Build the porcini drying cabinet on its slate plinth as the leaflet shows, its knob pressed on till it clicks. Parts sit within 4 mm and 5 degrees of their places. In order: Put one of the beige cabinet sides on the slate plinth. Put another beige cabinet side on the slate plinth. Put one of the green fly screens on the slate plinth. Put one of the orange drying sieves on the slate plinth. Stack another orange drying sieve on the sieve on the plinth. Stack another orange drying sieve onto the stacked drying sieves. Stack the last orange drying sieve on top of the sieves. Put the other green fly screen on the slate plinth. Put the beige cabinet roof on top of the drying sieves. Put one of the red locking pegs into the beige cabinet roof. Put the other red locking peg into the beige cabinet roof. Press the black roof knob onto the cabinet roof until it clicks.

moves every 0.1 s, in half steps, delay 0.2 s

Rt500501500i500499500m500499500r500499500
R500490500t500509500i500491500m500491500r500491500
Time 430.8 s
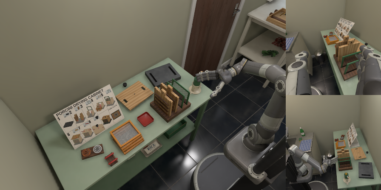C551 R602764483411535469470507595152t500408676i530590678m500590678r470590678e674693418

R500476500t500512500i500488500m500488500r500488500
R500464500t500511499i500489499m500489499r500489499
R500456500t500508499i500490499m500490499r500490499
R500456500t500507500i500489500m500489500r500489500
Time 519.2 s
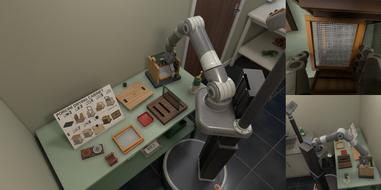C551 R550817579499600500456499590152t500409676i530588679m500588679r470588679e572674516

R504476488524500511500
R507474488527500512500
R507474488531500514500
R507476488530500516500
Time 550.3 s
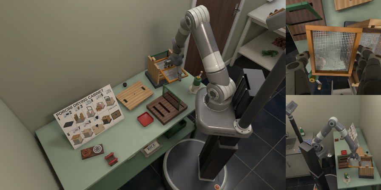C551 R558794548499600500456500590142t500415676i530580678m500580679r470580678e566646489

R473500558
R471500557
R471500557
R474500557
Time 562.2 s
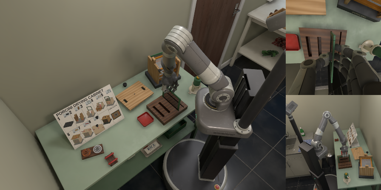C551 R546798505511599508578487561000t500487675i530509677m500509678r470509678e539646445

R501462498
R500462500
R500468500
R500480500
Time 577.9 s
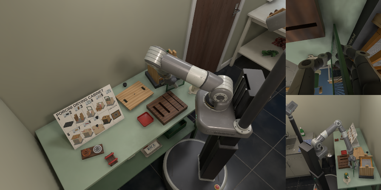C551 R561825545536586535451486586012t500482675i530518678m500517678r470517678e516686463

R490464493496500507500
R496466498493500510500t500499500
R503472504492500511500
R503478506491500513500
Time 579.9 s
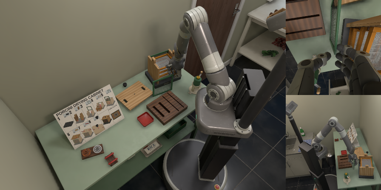C551 R560800547497600509455490589014t500481676i530518678m500517678r470517678e565647489

hold
R489500494
R479500489
R474500486
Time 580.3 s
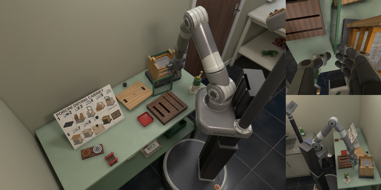C551 R560800547496599509456490589014t500481676i530518678m500517678r470517678e565647488

R474500486
R474500488
R473500488
R467500482
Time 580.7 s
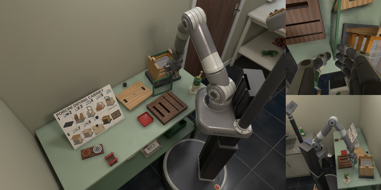C551 R555800544496599509456490589014t500481676i530518678m500517678r470517678e562647486

R459500478
R456500476
R453502477499502502500
R452500476
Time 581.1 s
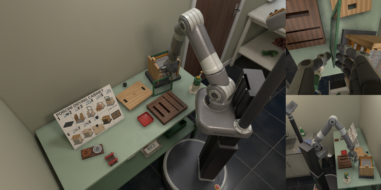C551 R547800539496599510456490589014t500481676i530518678m500517678r470517678e556647481

R452500474
R458500477
R465500481
R481500490
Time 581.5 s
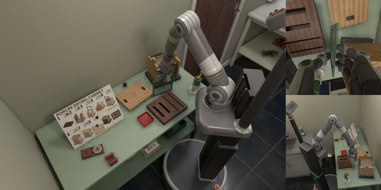C551 R536800534496600509456490589014t500481676i530518678m500517678r470517678e551648477

R495500497
hold
hold
hold
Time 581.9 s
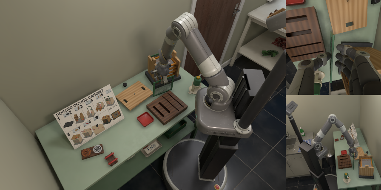C551 R533800532496599509456490589014t500481676i530518678m500517678r470517678e550648475

Rt500503500i500496500m500496500r500497500
Rt500504500i500495500m500494500r500495500
Ri500495500
Rt500504500i500494499m500494499r500495500
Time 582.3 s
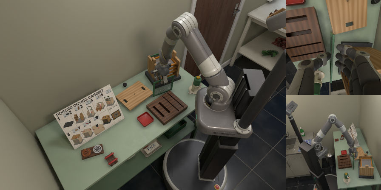C551 R533800532496599509456490589011t500481675i530516678m500516678r470516678e550648475

Rt500504500i500494500m500494500r500495500
Rt500504500i500495500r500495500
Rt500501500i500499500m500499500r500498500
Rt500512494i500495497m500494496r500495497
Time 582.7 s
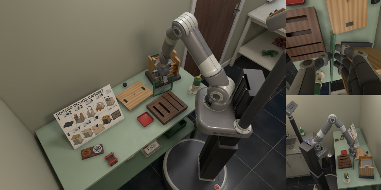C551 R533800532496599509456490589002t500485676i530511678m500510679r470511678e550648475

Rt500525487i500488494m500487493r500488494
Rt500535478i500481490m500480490r500482491
R500498500t500533480i500482491m500481491
R500488500t500533480
R502476501
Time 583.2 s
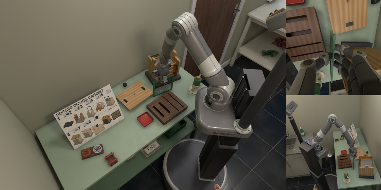C551 R533800532496600509456490589000t500487675i530509678m500509678r470509677e550648475

R507466504m500480491
R515460506
R515464506
R512472507498500499500
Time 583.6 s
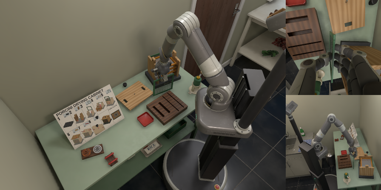C551 R534795533496599509457490589000t500487675i530509677m500509678r470509677e553644472

R507484504
hold
R500500500
hold
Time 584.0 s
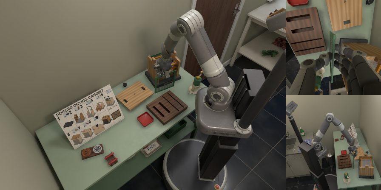C551 R536789534496600508456491590000t500487675i530509677m500509678r470509677e555642470

R500498500
R503480504502500501500
R502458508505500503500
R505434512509500505500
R506416514509500505500
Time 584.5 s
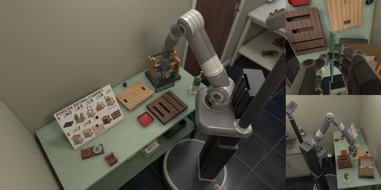C551 R536788534496600509456490589000t500487675i530509677m500509678r470509677e556641469

R508408515509500505500
R505406516511500506500
R507406517511500506500
R507404517511500506500
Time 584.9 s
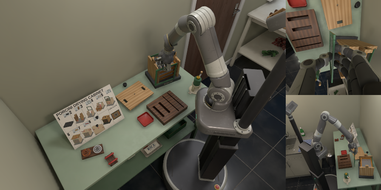C551 R537768538491598517457481588000t500487675i530509677m500509678r470509677e569630458

R506406519509500505500
R507410524510500503500
R513438548504500497500
R520470577493500492500
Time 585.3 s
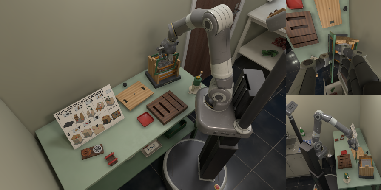C551 R538749541487596524458473587000t500487675i530509677m500509678r470509677e579625451

R520494590484500487500
R520506586480500487500e417548578
R514518553484502491500e440540561
R507528520
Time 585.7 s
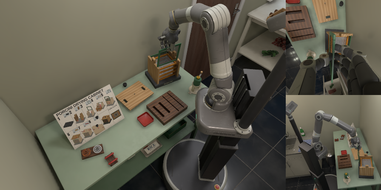C551 R542740556492598520457478587000t500487675i530509677m500509678r470509677e574628457

R502520501501500498500
R501506498
Rt500532481m500480490r500482491
hold
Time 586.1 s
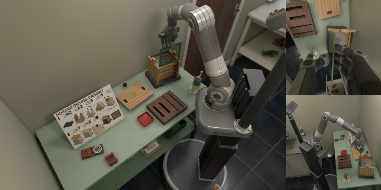C551 R544745563496599513456487589000t500487675i530509677m500509678r470509677e565634466

hold
R500502500499500502500
R500506500
R502506501501500503500
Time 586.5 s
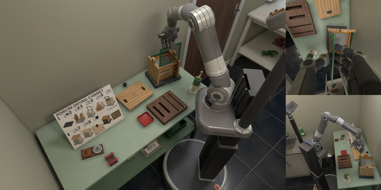C551 R544745563496599513456486589000t500487675i530509677m500509678r470509677e565634466

hold
hold
hold
hold
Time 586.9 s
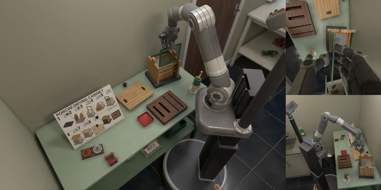C551 R545746563494599513457486589000t500487675i530509677m500509678r470509677e566634467

hold
R502500496
R501500494
hold
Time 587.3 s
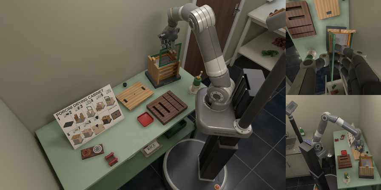C551 R545746563494599513457486589000t500487675i530509677m500509678r470509677e566634466

hold
hold
R502502501
R503504499
R503506499
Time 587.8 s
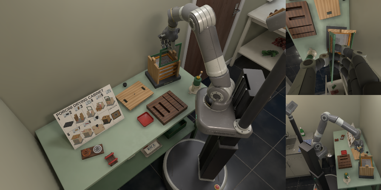C551 R545746562494599513457486589000t500487675i530509677m500509678r470509677e566634466

R500506500
R500506500
R500506500
hold
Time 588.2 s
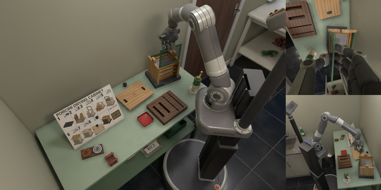C551 R545748562494599513457486589000t500487675i530509677m500509678r470509677e566634467

hold
hold
R500520500498500499500
R499544502
R499558502498500499500
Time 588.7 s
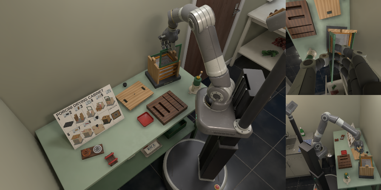C551 R545748562494599513457486589000t500487675i530509677m500509678r470509677e566634467

R499560502
R500560500498500499500
R500560500
R499556502
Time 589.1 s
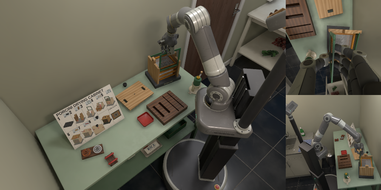C551 R545760563495599512456487589000t500487675i530509677m500509678r470509677e562638472

R500550500
R501536498500500500500
R501522498
R500510500
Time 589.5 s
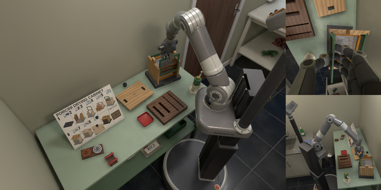C551 R545773563496599511456488589000t500487675i530509677m500509678r470509677e557644478

hold
hold
hold
hold
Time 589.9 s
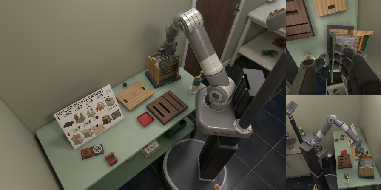C551 R545775563496599511456488589000t500487675i530509677m500509678r470509677e557645479

R501518498
R501538498
R500550500
R500552500t500531482i500482491
R501544498502498501500
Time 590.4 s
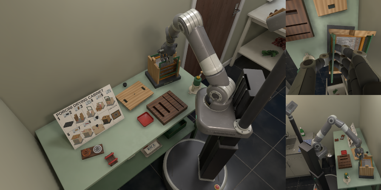C551 R545781563496599511456488589000t500487675i530509677m500509678r470509677e556648482

R501532498
R501522498
R501516498
R500508500
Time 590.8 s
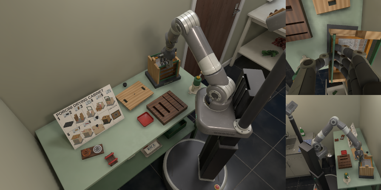C551 R545790563495599511456488589000t500487675i530509677m500509678r470509677e554651486

hold
hold
R499500497t500524488i500486494m500484493r500486494
Rt500509497i500495498m500494498r500495498
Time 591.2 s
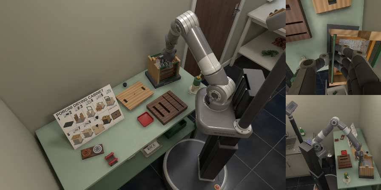C551 R545792563495599512456488589000t500487675i530509677m500509678r470509677e554652487

Rt500499500i500501500m500501500r500501500
Rt500498500i500502500m500502500r500502500
Rt500497500i500503500m500503500r500503500
Rt500496499i500503499m500503499r500503499
hold
Rt500499500i500502500r500502500
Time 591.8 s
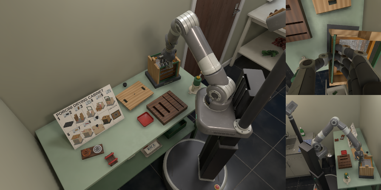C551 R545792562495599512456488589004t500485675i530512678m500512678r470512678e554652486

R501496503t500497501i500506501m500506501r500506501
R501476503t500495501i500507501m500508501r500507501
R498458504t500495501
R487454525498500499500m500504500r500504500
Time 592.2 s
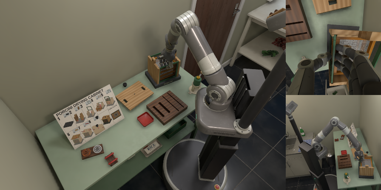C551 R545791563495599511456488589010t500482675i530515677m500515678r470515677e554652486

R474462552495502497500
R463482578493500496500t500498500i500501500r500501500
R458498591493500496500
R456502590493500496500t500499500
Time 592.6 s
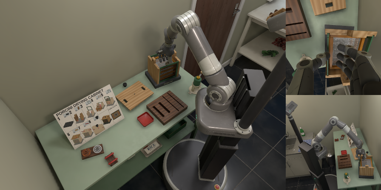C551 R541782570496600509456490589021t500477676i530521678m500521678r470521678e552654488

R458500586493500496500
R461504581495500497500
R465510574496500498500
R474518552497500501500
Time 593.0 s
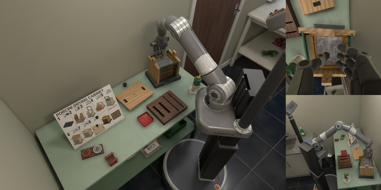C551 R531782590500600503456498590022t500476676i530521678m500521678r470521678e549673502

R487528525
R495532509
R497532501
R500522500
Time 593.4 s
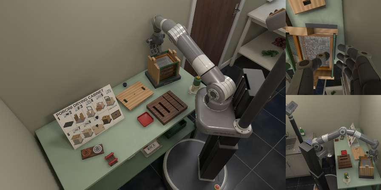C551 R527786599501600500456500590022t500476676i530521678m500521678r470521678e550684509

hold
R500500500
hold
Ri500499500m500499500
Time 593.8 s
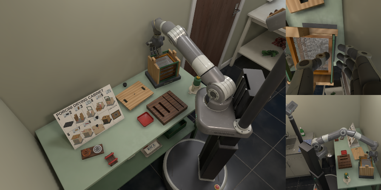C551 R527791599500600501456499590022t500476676i530521678m500521678r470521678e549686509

Rt500505500i500495500m500495500r500496500
hold
Ri500495500m500495500r500495500
Rt500505500i500495500m500495500r500495500
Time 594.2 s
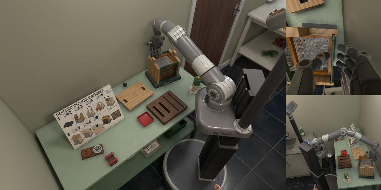C551 R527791599500600501456499590020t500477676i530520678m500520678r470521678e549686509

Rt500505500i500495500m500495500r500495500
Ri500495500m500495500r500495500
Rt500505500i500495500m500495500r500495500
Rt500499500i500495500m500495500r500495500
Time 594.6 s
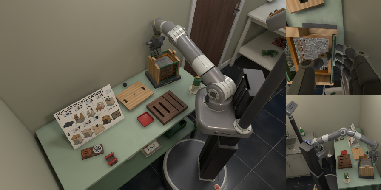C551 R527791599500600501456499590007t500483676i530514678m500514678r470514678e549686509

Rt500499500i500495500m500495500r500495500
Rt500502499i500499499m500499499r500500499
Rt500514494i500495497m500495497r500496497
Rt500525489i500491495m500491495r500492496
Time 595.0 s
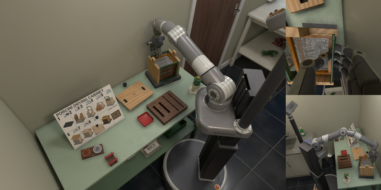C551 R527791599500600501456499590003t500483676i530509679m500509679r470509678e549686509

Rt500529485i500486494m500486494r500487495
Rt500527486i500486494m500486494r500487495
R500498500
R501496498
hold
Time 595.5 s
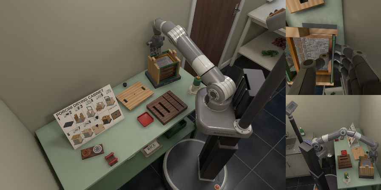C551 R527791599500600501456499590000t500487675i530509678m500509678r470509677e549686509

R502498496e493502496
hold
R499502497
hold
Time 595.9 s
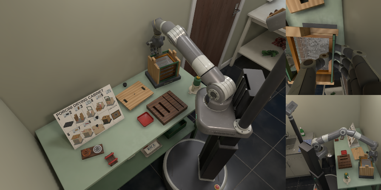C551 R527791599500600501456499590000t500487675i530509678m500509678r470509677e548686508

R501502498
hold
hold
R501498498496500498500
R501496498495500497500
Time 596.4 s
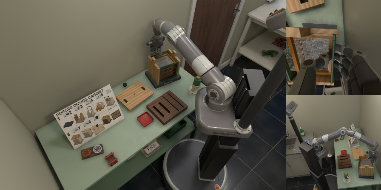C551 R527791599500600501456499590000t500487675i530509678m500509678r470509677e548686508

R500496500495500497500
hold
R500500500498500499500
R501502498t500520490i500489495m500489495r500490495
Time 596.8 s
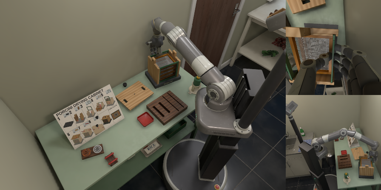C551 R527791599502600498456502590000t500487675i530509678m500509678r470509677e549688510

Rt500507498i500496499m500496499r500497499
Rt500499500i500501500m500501500r500501500
R500500500t500498500i500502500m500502500r500502500
Rt500497500i500503500m500503500r500503500
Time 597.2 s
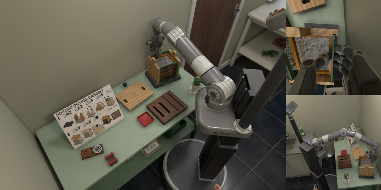C551 R527791599502600498456503590001t500486676i530510678m500510678r470510678e549689510

Rt500496499i500504500m500504500r500504500
Rt500494499i500507500m500507500r500506500
Rt500496500
Rr500504500
